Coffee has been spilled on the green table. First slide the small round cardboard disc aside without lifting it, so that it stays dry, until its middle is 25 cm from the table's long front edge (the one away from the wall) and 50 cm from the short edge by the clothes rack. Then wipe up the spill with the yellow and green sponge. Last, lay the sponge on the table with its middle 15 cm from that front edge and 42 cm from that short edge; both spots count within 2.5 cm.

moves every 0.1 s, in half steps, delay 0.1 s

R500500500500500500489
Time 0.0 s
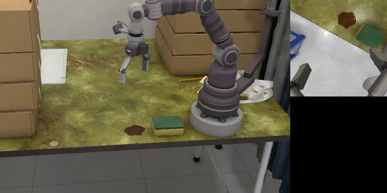C530 R495630499500600500560500580092e539580516

R486510497495506505500
R467526490486512515477
R448540486478520524500
R438548484475524529472
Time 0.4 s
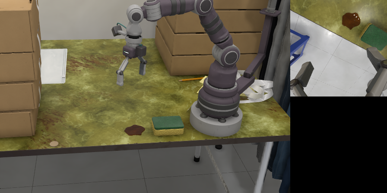C530 R492632499496600496562506578082e538581517

R434552483472526531500
R432552482472528531477
R433552480472528532500
R430552482472528532484
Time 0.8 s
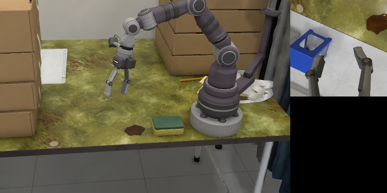C530 R481641496477596483570528565047e535582521

R430552482470526532500
R430552482470526532480
R432552482472526532500
R432552482472528532483
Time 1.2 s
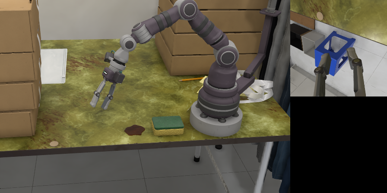C530 R470650493458587473572550548025e529587523

R432552482472528532500
R432552482472528532480
R432552482472526531500
R432552482472526531500
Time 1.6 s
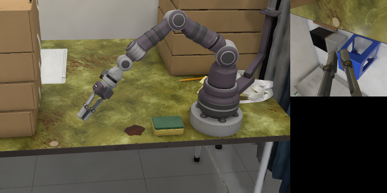C530 R458658490439573469567568528002e523595523

R430552482472528532500
R432552482472528532500
R434552483472526531500
R440548484475524529500
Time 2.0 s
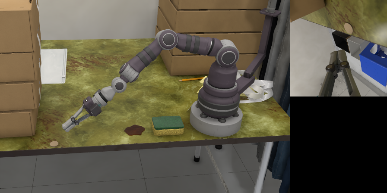C530 R447667487423556469557582506000e517610521

R455538490480518522500
R475522494489512514500
hold
hold
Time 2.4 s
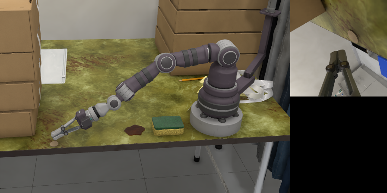C530 R440672485414543472547588492000e517626516

hold
hold
R499514506
R495528511
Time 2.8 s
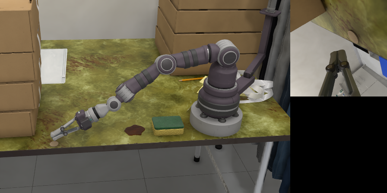C530 R440673485414543473546588491000e517627515

R494534515
R497532512
R500524508
R501516504
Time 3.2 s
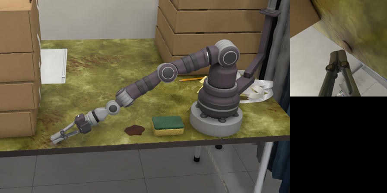C530 R439678487414543473546588491000e519634515

hold
R501506502
hold
R505506503
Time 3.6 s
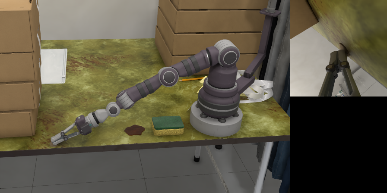C530 R439679488414542473546588491000e520637514

R509506504501500496500
R515504506502500492500
R518504504503500488500
R519504505503500488500
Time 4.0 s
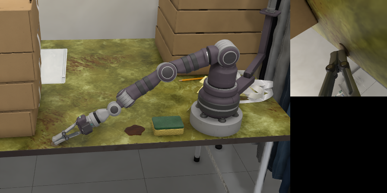C530 R440679488414544473547588492000e519634516

R519504505502500490500
R519502505502500492500
R514492503
R506478501
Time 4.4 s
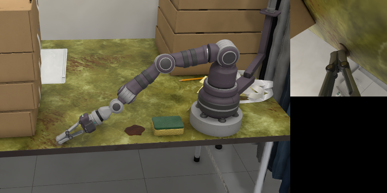C530 R443679489416548473551586493000e517628518

R490466498
R481462494500500498500
R483472494
hold
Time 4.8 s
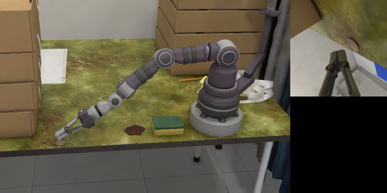C530 R442674488417549473552585493000e516624518

hold
hold
hold
R500516500
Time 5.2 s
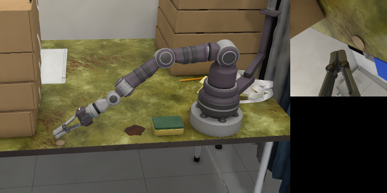C530 R441672488417549473553585493000e516623518

R500530500
R500536500
R502532500
R501524502
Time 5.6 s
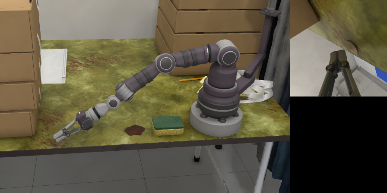C530 R441677488417549473553585493000e517627517

R500518502
R501512502
R507508506500500498500
R519508523503500488500
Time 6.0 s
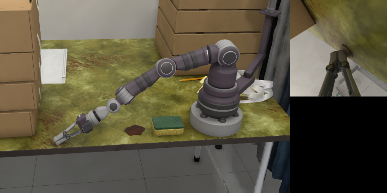C530 R441679488417549473552585493000e518631516

R534506541505500479500
R547506556507498469500
R553508564506496464500
R555508564506494464500
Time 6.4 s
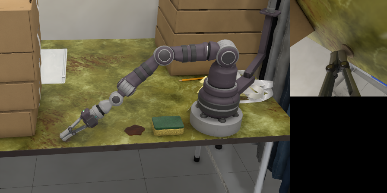C530 R446678494422557474560579495000e516623521

R555508564508492465500
R553508564509490463500
R553508564509488463500
R553508564509488463500
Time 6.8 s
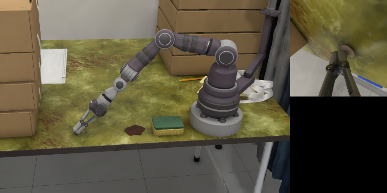C530 R454678504436572472574567501000e516613529

R555508564508486465500
R555508564507484469500
R557508563505480477500
R555508562505476487500
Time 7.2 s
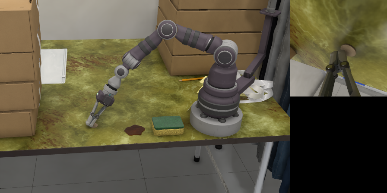C530 R463678515454583470585551511000e519606537

R556508560504472493500
R556508560503470497500e519486535
R556508560501470496500
R556508560501470496500
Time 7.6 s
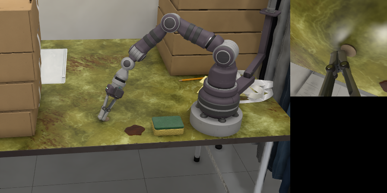C530 R471678523460585465583550524000e522604542

R556508560501468496500
R558508559500468498500
R556506558502468499500
R556506558502468499500
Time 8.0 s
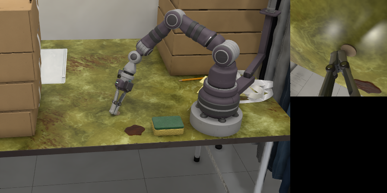C530 R480678533467585458578549538000e525603548

R556506560502468499500
R556506560500468498500
R556506560500468498500
R556506558500470498500
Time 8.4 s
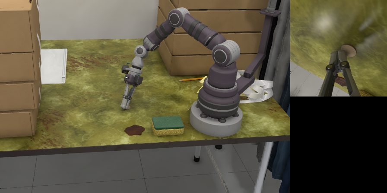C530 R488678542475585453570549552000e529603553

R556506558500470498500
R554506558501474496500
R549506553503476497500
R535506537502484499500
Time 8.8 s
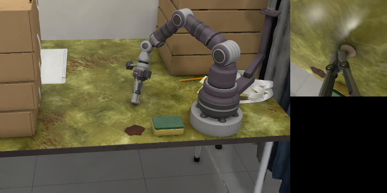C530 R497678552483585450560549563000e532605558

hold
hold
hold
R504506501500500498500
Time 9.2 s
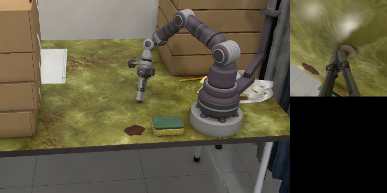C530 R500679555486585450557549566000e534607560

hold
R502492500504494499500
R502468500510484500500
R506450493518474502540
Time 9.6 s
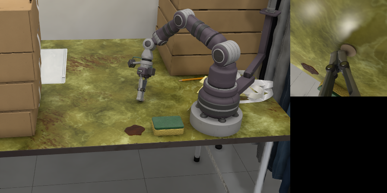C530 R500677555487586451555547569000e533605559

R511444480524470503540
R520456459526466502540
R528472441526464502540
R536486426524464503540
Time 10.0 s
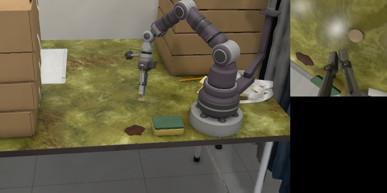C530 R502670551493592460542539582007e532596553

R541494419524464503540
R544498418524464503540
R544498416524464502540
R544498416524464502540
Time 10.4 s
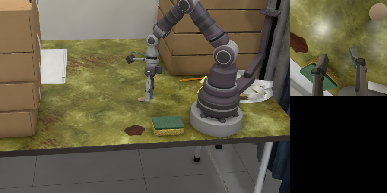C530 R508669538498596473523527593042e533586539

R544496416526464502536
R544496418526464504500
R544498418526464504500
R541498421522466503500
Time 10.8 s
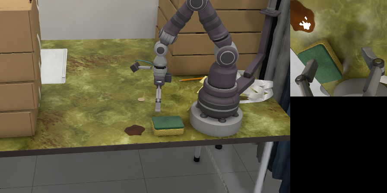C530 R516668524500599488503512599077e538580528

R537498429520470503500
R527498447516476502500
R515498469
hold
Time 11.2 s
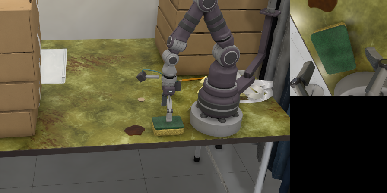C530 R521668513500600499486501599082e542578520

hold
hold
hold
R505520497500500500497
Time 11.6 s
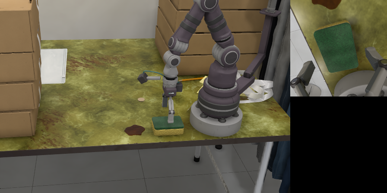C530 R522668512500600500485500599082e542578519

R509540496500502500494
R509554496
R505554497
R502538499
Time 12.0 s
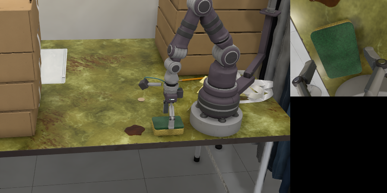C530 R523674512500600500486500599076e538581517

hold
R500506500
R500500500500500500470
hold
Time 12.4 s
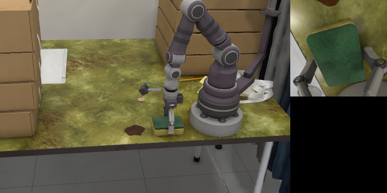C530 R523678511500600500486500599076e534584516

R500500500
hold
hold
hold
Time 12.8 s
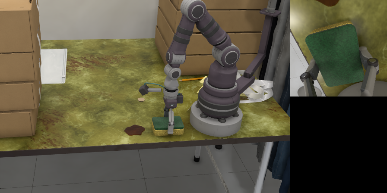C530 R523678511500600500486500599059e534584516

hold
hold
hold
hold
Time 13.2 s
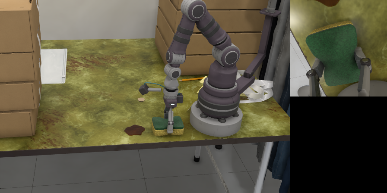C530 R523677511500600500486500599048e534584516

R488506497
R474508496
R454508494
R441506490
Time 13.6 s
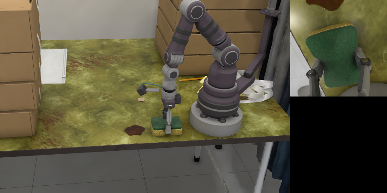C530 R521678511500600500486500599048e533584516

R431504488
R427504489
R427502489
R427502489
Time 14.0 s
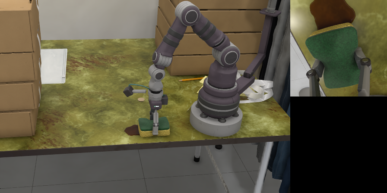C530 R510678509501600500486500599048e530587516

R427502489
R427504489
R427504489
R428504492
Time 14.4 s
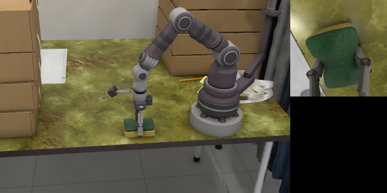C530 R497678507501600500486500599048e525594515

R439502508
R453502524
R491504531
R526504529
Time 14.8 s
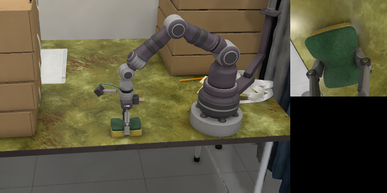C530 R489678509501600500486500599048e523598516

R554504523
R566502517
R571504514
R567504511e522472495
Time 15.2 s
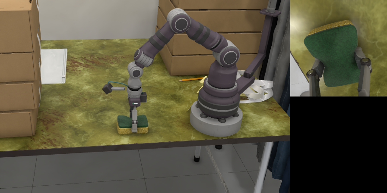C530 R496678512500600500486500599048e525594517

R550504507
hold
hold
hold
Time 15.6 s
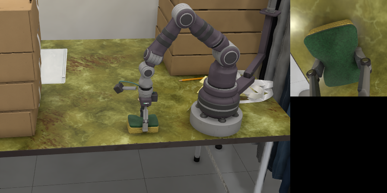C530 R504678513500600500486500599048e528590517

hold
R510476509
R520454521
R541450544
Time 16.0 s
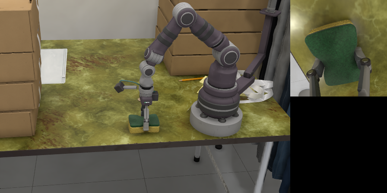C530 R505676514500600500486500599048e528589517

R562464568
R579482586
R585494594
R576506579
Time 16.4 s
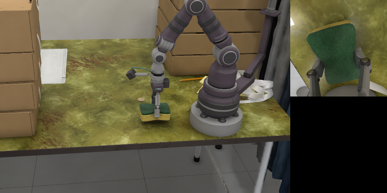C530 R514671525500600500486500599048e536582522

R560520561
R538534540
R521542523
R510532511
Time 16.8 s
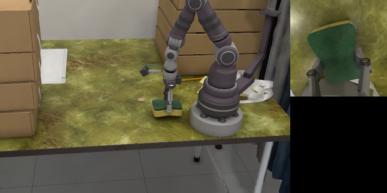C530 R524675535500600500486500599048e535582528

hold
hold
hold
hold
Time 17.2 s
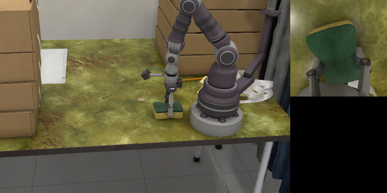C530 R524677536500600500486500599048e533583528

R500502500500500500526
hold
hold
hold
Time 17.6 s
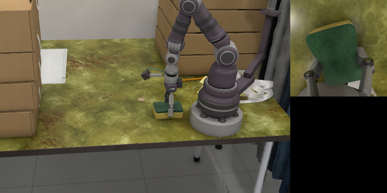C530 R524677536500600500486500599057e533583528

hold
hold
hold
hold
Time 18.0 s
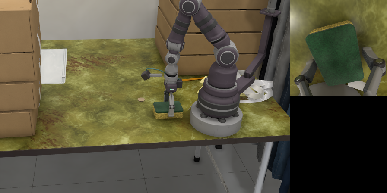C530 R524677536500600500486500599074e533584528

R500486500500500500508
R498458501
R489430504500500500514
R474410506
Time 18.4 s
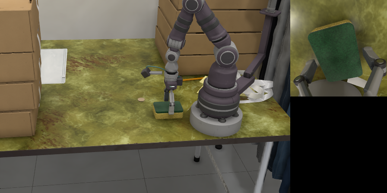C530 R524674536500600500486500599078e535582528

R465408508500500500511
R463416510
R472438508
R483464504
